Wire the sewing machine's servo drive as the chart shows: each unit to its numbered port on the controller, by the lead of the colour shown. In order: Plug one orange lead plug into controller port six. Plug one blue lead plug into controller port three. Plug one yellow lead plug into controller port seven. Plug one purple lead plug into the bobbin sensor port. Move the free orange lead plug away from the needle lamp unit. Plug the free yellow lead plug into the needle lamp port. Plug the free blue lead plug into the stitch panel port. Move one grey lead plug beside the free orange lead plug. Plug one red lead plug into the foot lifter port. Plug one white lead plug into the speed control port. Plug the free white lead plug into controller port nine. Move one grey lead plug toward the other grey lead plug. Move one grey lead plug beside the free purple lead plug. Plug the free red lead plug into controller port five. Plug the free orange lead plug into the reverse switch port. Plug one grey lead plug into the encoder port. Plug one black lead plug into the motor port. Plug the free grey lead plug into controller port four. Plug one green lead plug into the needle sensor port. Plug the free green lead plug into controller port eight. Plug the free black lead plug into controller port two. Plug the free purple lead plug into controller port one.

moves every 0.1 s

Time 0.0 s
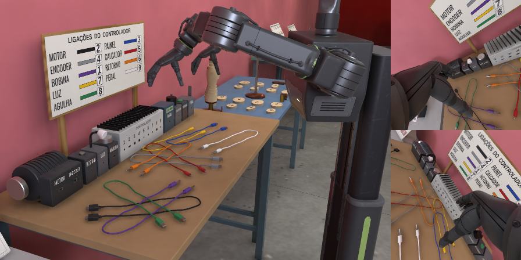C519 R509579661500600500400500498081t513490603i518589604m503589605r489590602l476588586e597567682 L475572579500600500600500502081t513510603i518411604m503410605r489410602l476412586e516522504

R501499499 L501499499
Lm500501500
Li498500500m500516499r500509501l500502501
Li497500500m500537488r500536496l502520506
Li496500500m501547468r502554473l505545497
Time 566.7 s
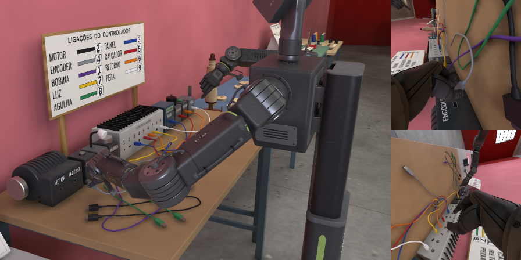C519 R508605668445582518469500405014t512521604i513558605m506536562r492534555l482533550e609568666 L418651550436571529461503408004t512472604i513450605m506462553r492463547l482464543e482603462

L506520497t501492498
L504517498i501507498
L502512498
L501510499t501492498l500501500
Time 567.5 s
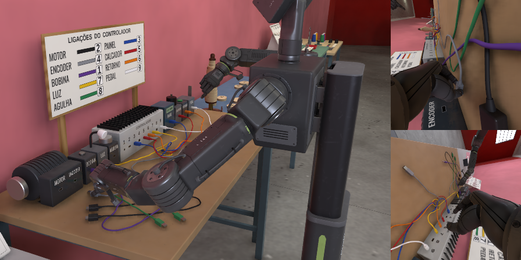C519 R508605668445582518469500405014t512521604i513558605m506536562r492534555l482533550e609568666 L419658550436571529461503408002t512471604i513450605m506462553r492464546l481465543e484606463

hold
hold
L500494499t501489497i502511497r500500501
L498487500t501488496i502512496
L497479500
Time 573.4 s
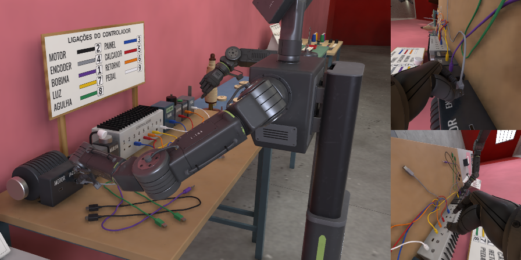C519 R508605668445582518469500405014t512521604i513558605m506536562r492534555l482533550e609568666 L408647552440575530459504409003t513472604i513450605m506462553r492464547l481465542e477602470

L499503497
L499503500
L500502502
L499500502
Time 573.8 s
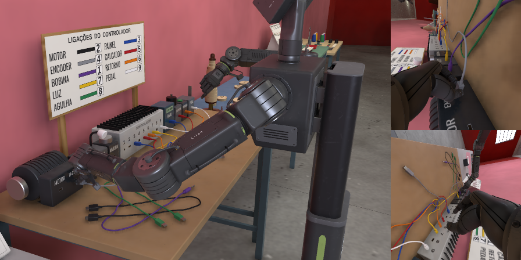C519 R508605668445582518469500405014t512521604i513558605m506536562r492534555l482533550e609568666 L408648552440575530459504409003t512472604i513450605m506462553r492464547l481465542e477603471

L498498501
L497498501
hold
L498500500
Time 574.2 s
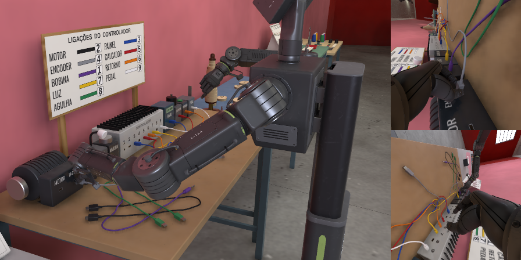C519 R508605668445582518469500405014t512521604i513558605m506536562r492534555l482533550e608568666 L407648552440575530459504409003t513472604i513450605m506462553r492464547l481465542e477602471

Lt500479492
hold
hold
L497500500t501476489i504523489
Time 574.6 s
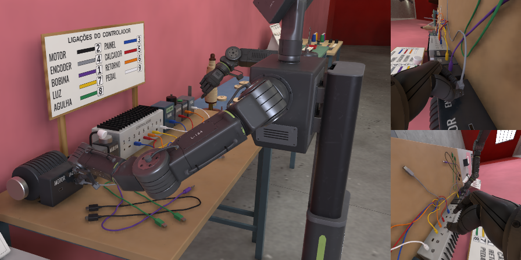C519 R508605668445582518469500405014t512521604i513558605m506536562r492534555l482533550e608568666 L407648552441575530459504409003t513472604i513450605m506462553r492464547l481465542e477602472

L494499501t503469484i506529484
L493499502t503468484i506530483
L492500503
L491500503t502469484
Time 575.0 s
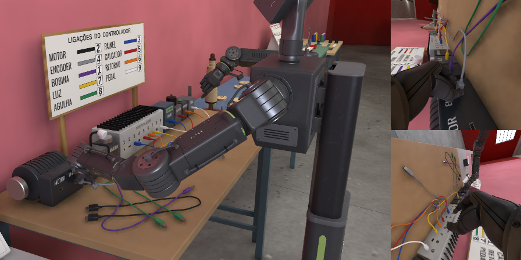C519 R508604667445582518469500405014t512521604i513558605m506536562r492534555l482533550e608568666 L406647553441575530459504409002t513471604i514450605m506462553r492464547l481465542e476603473

L491500503
L492500502
L493500502
hold
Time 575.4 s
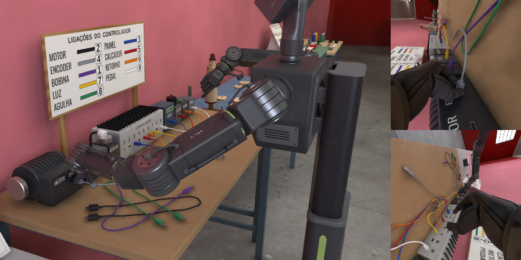C519 R509604667445582518469500405014t512521604i513558605m506536562r492534555l482533550e608568666 L405647553441575530459504409002t515471604i514450605m506462553r492464547l481465542e476603475

Lt503469484
hold
hold
L499501500
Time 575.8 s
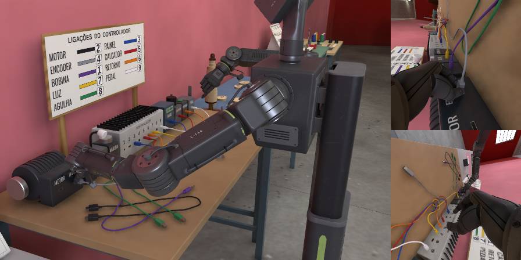C519 R508604667445582518469500405014t512521604i513558605m506536562r492534555l482533550e608568666 L405647553441575530459504409002t516471604i514450605m506462553r492464547l481465542e476603475

L503501498
L504501498
hold
hold
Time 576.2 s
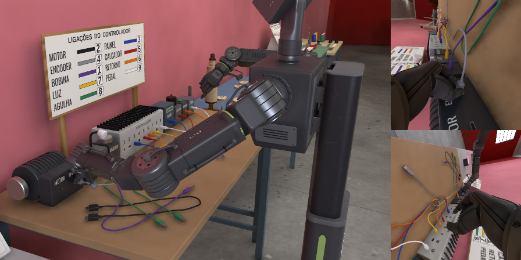C519 R508605668445582518469500405014t512521604i513558605m506536562r492534555l482533550e608568666 L405648553440575530459504409002t514471604i513450605m506462553r492464547l481465542e476603473

L502500499
hold
Lt503471486i506528485
Lt503469484i506530483
hold
Lt501483493i503517493
Lt501500500i499500500
Lt500501500i500499500
Lt500501500i500499500
Lt500501500i500499500
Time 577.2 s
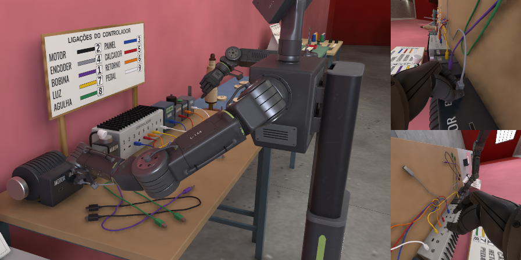C519 R508605668445582518469500405014t512521604i513558605m506536562r492534555l482533550e609568666 L406648553440575530459504409006t513474604i513447606m506462553r492464547l481465542e476603473

Lt501502500i500498500
Lt500509500i500491500m500501503r500501503l500501503
Li500492500m500502504
Lt499506500i500495500m500502506r500502506l501501505
Lm499500505r500500503l501500503
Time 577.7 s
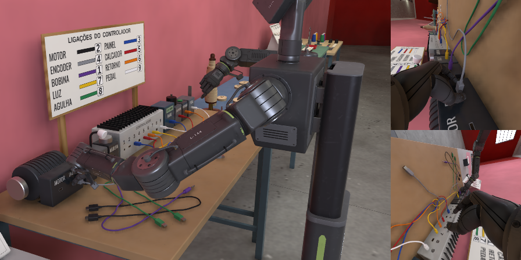C519 R508605668445582518469500405014t512521604i513558605m506536562r492534555l482533550e609568666 L406648553440575530459504409017t513482605i513440606m506464557r492465550l481467546e476603473

Lm499499505r500500503
Lr500500502l500500501
L501497498t500499500l500500501
L503493498m500500501r500500502l500500501
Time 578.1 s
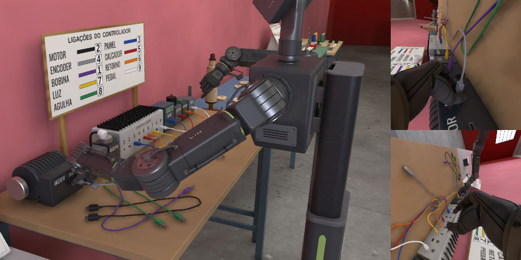C519 R508605668445582518469500405014t512521604i513558605m506536562r492534555l482533550e609568666 L406648553440575530459504409018t513482605i513440606m505463562r492465554l482467548e476603473

L508486496r500500501l500500501
L515478493l500500501
L525470489r500501501e505482470
L534465484
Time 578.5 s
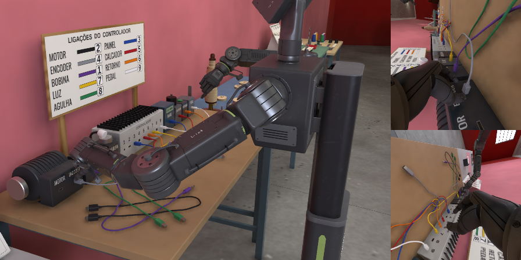C519 R508605668445582518469500405014t512521604i513558605m506536562r492534555l482533550e609568666 L409642551440574529459503409017t513481605i513440606m505464562r492466555l482467549e477600467

L541463481500499500500l501501501
L542466481500498500500
L536475482500494500500
L525488486500488500500
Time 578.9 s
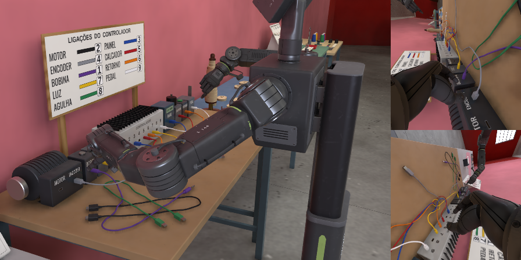C519 R508605667445582518469500405014t512521604i513558605m506536562r492534555l482533550e609568666 L421631546439574528461503408017t513481605i513440606m505464562r492466555l482467550e482592453

L514499488501483500500
L507506491501480501500
L504509491501479501500
L503509492500478502500
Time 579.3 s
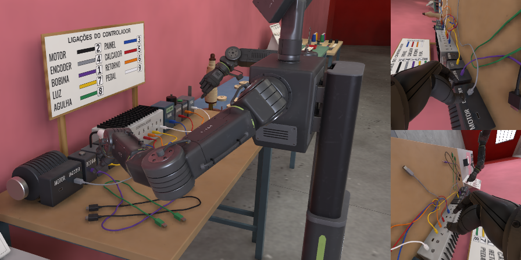C519 R508605668445582518469500405014t512521604i513558605m506536562r492534555l482533550e608568666 L425631541434574514482503402017t513481605i513440606m505464562r492466556l482467550e485591449

L503511491500477502500
L502512490500476503500
L501518486500476503500
L501526482500477503500
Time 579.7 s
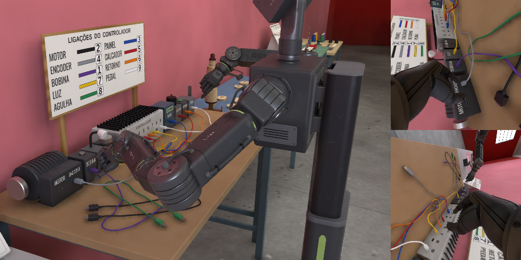C519 R508605668445582518469500405014t512521604i513558605m506536562r492534555l482533550e609568666 L426636538431572496508503400017t513481605i513440606m505464562r492466556l482467550e489598449

L501531480500479502500
L502528482500484502500
L502521487499489501500
L501513492499493501500
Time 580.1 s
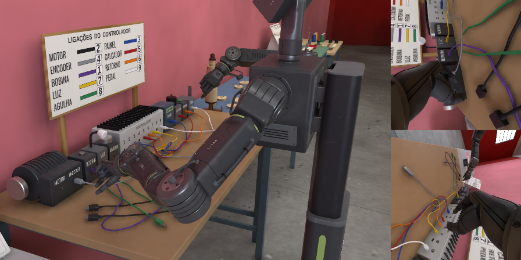C519 R508605668445582518469500405014t512521604i513558605m506536562r492534555l482533550e608568666 L426645532432571483527503404017t513481605i513440606m505464562r492466556l482467550e494606450

L501507495
hold
hold
hold
hold
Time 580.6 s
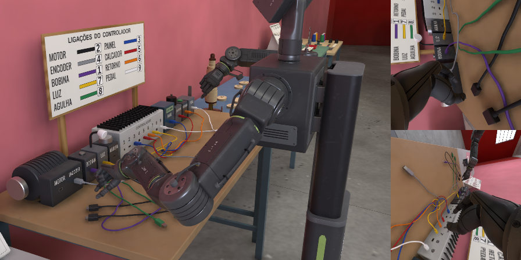C519 R508605668445582518469500405014t512521604i513558605m506536562r492534555l482533550e608568666 L426647531432570480531503405017t513481605i513440606m505464562r492466556l482467550e495607450

hold
L499506496500502500500t500504500i500496500
L497513493500503500500
L496520490500504499500
L496523491500504499500
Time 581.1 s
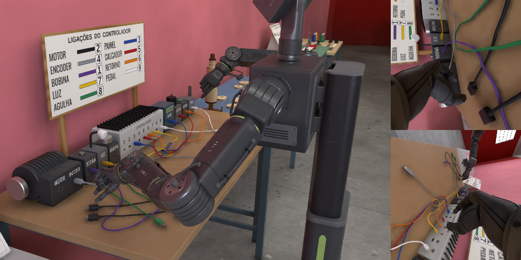C519 R508605668445582518469500405014t512521604i513558605m506536562r492534555l482533550e608568666 L426649530432571481529503404022t513484605i513436606m505464562r492466556l482467550e495607450

L496523493
L497521496
L498515498
L499508499
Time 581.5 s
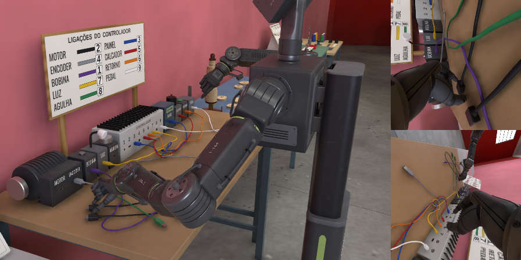C519 R508605668445582518469500405014t512521604i513558605m506536562r492534555l482533550e608568666 L424657528432571483526502403023t513485605i513436606m505464562r492466556l482467550e496608450

hold
hold
hold
Lt501496500i500503500
Lt501494500i500505500
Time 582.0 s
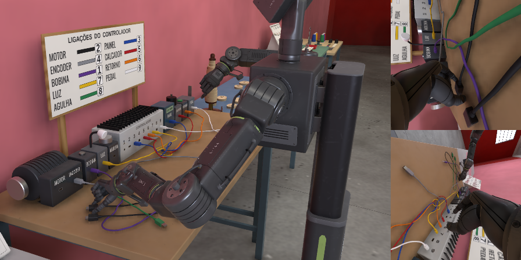C519 R508605668445582518469500405014t512521604i513558605m506536562r492534555l482533550e608568666 L424658528432571483526502403022t511484604i513437606m505464562r492466556l482467550e496609450

Li500506500
Lt502495500i500506500
Lt501495500i500506500
Li500507500
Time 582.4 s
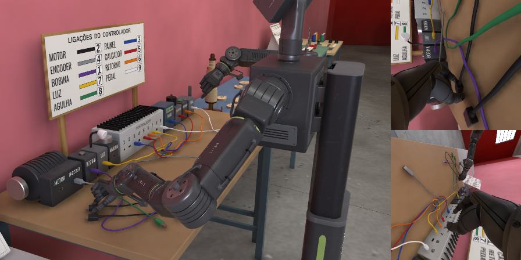C519 R508605668445582518469500405014t512521604i513558605m506536562r492534555l482533550e608568666 L424658528432571483526502403014t511479605i513442606m505464562r492466556l482467550e496609450

Lt501495500i500507500
Lt502495500i501508499
Lt502498500i501505499
Lt502495499i502509498
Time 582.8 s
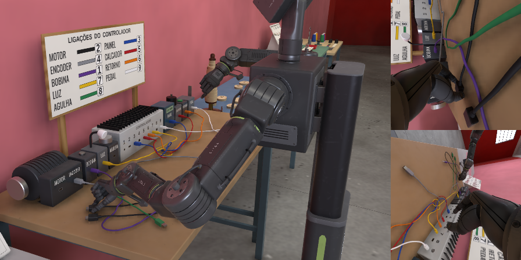C519 R508605668445582518469500405014t512521604i513558605m506536562r492534555l482533550e608568666 L424658528432571483526502403010t511477605i513446606m505464562r492466556l482467550e496609450

Lt502489497i502513496m500500498r500500498l500500498
L501499498t503481493i504521492m500500497
L501496498t504473489i505528487r500500497
L501487498i505528486m500500497l501500498
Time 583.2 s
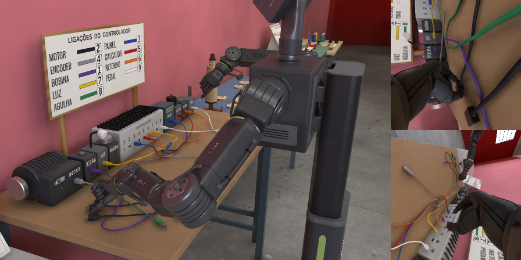C519 R508605668445582518469500405014t512521604i513558605m506536562r492534555l482533550e608568666 L424657528432571483526502403007t512475604i515447606m505464559r492466553l482467548e496608450

L501475499500501500500t504473489i503530486m500500497r500500498
L499467500500503500500t503480493i503522491r500500498l501500498
L496467502500508500500t502487496i502514495m500500497r500500498l500500498
L493475503500514500500r500500498
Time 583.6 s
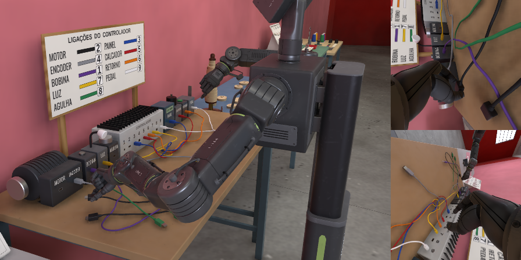C519 R508605668445582518469500405014t512521604i513558605m506536562r492534555l482533550e608568666 L423648528431571487521502402008t512476604i513447606m505463556r492467551l483467546e494603448

L490485504500519500500m500500498r500500498l500500498
L489493505501522500500t502483495i503517494m500500498r500500498l500499498
L488497505501524500500t503481494i504520493m500499498r500499498
L488498505501523500500t503478492i504522491
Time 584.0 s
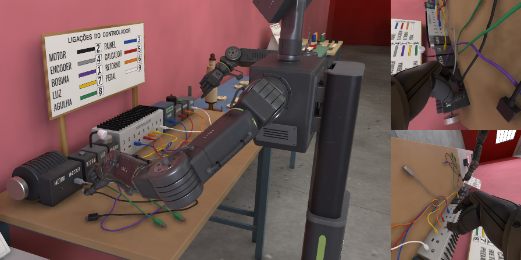C519 R508605668445582518469500405014t512521604i513558605m506536562r492534555l482533550e608568666 L420645531430571504496502400008t512476604i516447606m505463553r492466548l482466544e489595447

L488498503501521500500t503476491i503525489l500499499
L487498502501519501500t504472488i502528486r499499499
L485499503500518501500
L484500505501519501500t505474490i504526488l500499500
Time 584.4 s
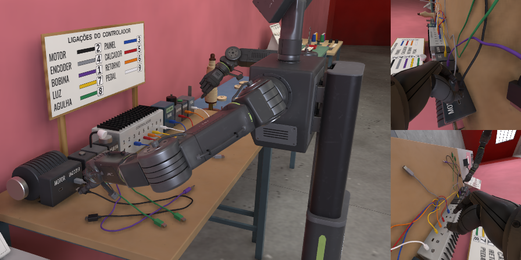C519 R508605668445582518469500405014t512521604i513558605m506536562r492534555l482533550e609568666 L415645533432571519474501403008t511476604i513448606m505462553r491465547l482466543e483587449

L486501507501516501500t504483494i503518493m500500499r500499499
L489503506502512500500t504481494i503519493
L493503504t503478492i504522491
L496502502501503500500t501485496i501516495
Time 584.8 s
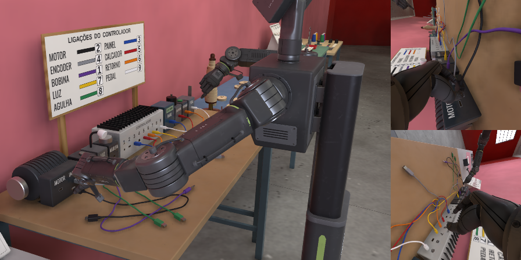C519 R508605668445582518469500405014t512521604i513558605m506536562r492534555l482533550e609568666 L411646535436571529462503408009t513476604i513448606m505462552r492464547l482465543e481592454

Lt501486496i503514495r500499500
L500500500
hold
hold
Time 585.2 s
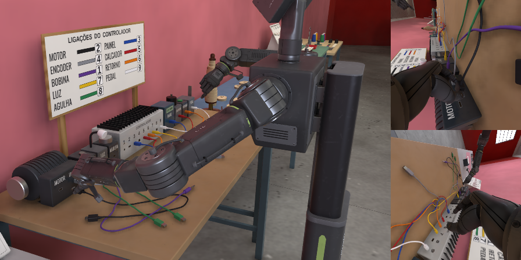C519 R508605668445582518469500405014t512521604i513558605m506536562r492534555l482533550e609568666 L411647535436571529461503408009t513477604i514447606m505462552r492464547l482465543e481592455

hold
hold
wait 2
L492500500499500498500e493499509
L483502501498500497500e488500517
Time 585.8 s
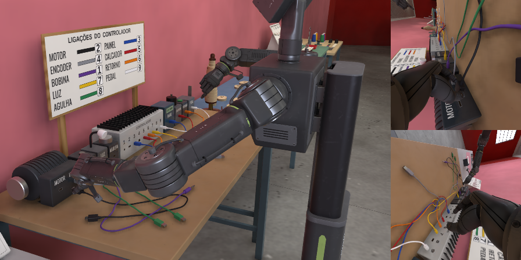C519 R508605667445582518469500405014t512521604i513558605m506536562r492534555l482533550e609568666 L410647535436571529461503408009t513477604i514447606m505462552r492464547l482465543e481592455

L477503502498500495500
L477503502498500495500t500484495i501515495m500500501
L483502501t500486496i501514496
L491500500499500498500
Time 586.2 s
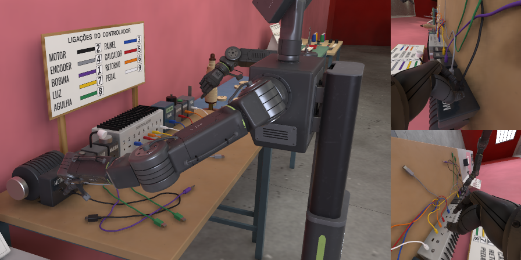C519 R508605668445582518469500405014t512521604i513558605m506536562r492534555l482533550e609568666 L403648536440575528461503408009t512476604i513447606m505463553r492464547l482465543e477593462

Lt501486496
Li502515495
hold
hold
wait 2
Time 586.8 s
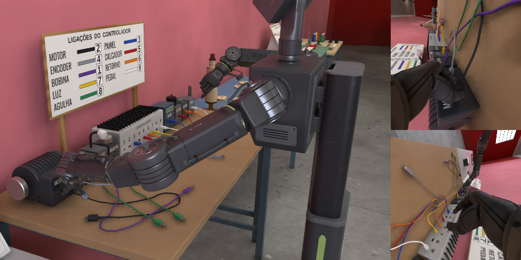C519 R508605668445582518469500405014t512521604i513558605m506536562r492534555l482533550e609568666 L402648536440575527461503408009t512476604i513447606m505463553r492464547l482465543e476593463

hold
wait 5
L501501499
L500502500
L499502500
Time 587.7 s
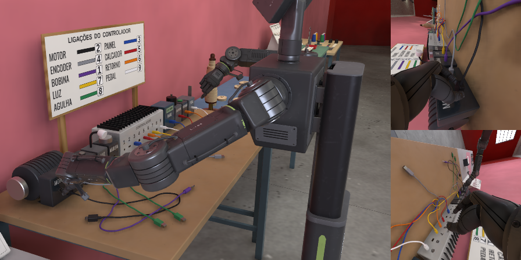C519 R508605668445582518469500405014t512521604i513558605m506536562r492534555l482533550e609568666 L402648536440575527461503408009t512476604i513447606m505463553r492464547l482465543e476593463

L498500501
L497499501
L496499502
hold
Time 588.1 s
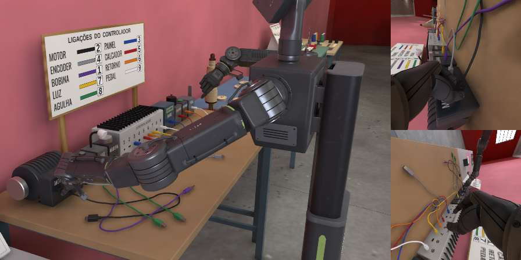C519 R508605668445582518469500405014t512521604i513558605m506536562r492534555l482533550e609568666 L401649536441576527461503408009t512476604i513447606m505463553r492464547l482465543e476594465

hold
Lt500483495i503517494
Lt500481493i504520492
Lt500478492i504523490
